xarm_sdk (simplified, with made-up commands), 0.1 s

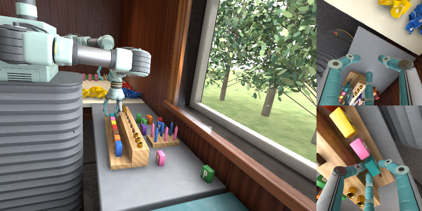R 371 52 69, -4 -1 -100, -45 89 1, 29, tips 0 -18 145, 29 17 149, -14 8 146. L 365 398 203, 0 0 -100, 54 84 0, 49, tips 0 33 146, 28 -17 147, -28 -17 147. Base. Camera 230 -884 427, 37 88 -29, 93 -36 11
right.set_servo_cartesian([371.3, 52.4, 68.9, 179.7, -2.4, -153.5])
right.set_gripper_position(176)
right.move_thumb(0.0, -18.4, 145.3)
right.move_index(29.1, 16.8, 148.7)
right.move_middle(-14.0, 8.3, 146.1)
left.set_servo_cartesian([364.7, 398.4, 202.5, -179.7, 0.0, 147.5])
left.set_gripper_position(295)
left.move_thumb(0.0, 32.9, 146.4)
left.move_index(28.1, -16.5, 146.7)
left.move_middle(-28.1, -16.5, 146.7)
base.move(0.0, 0.0, 0.0)

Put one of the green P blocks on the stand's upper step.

right.set_servo_cartesian([371.4, 52.3, 69.2, 179.7, -2.3, -153.5])
right.set_gripper_position(196)
right.move_thumb(0.0, -19.5, 145.5)
right.move_index(30.4, 17.5, 147.0)
right.move_middle(-16.6, 9.7, 146.0)
left.set_servo_cartesian([364.6, 398.3, 202.6, -179.8, 0.0, 147.5])
left.set_gripper_position(299)
left.move_thumb(0.0, 33.1, 146.5)
left.move_index(28.2, -16.6, 146.7)
left.move_middle(-28.2, -16.6, 146.7)
base.move(0.1, 0.0, 0.0)
